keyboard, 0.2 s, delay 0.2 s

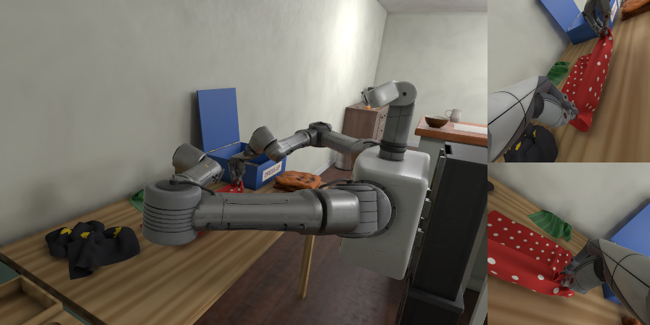R 3 488 1256, 0 100 0, -75 0 66, 0, tips 17 42 135, 26 55 136, 5 51 135, -11 51 131. L -154 488 987, 0 100 0, 30 0 -95, 0, tips 19 -50 133, 28 -55 136, 5 -52 136, -11 -52 131. Base. Camera 1426, 2 31 95, 100 -7 0

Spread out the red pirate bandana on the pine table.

-
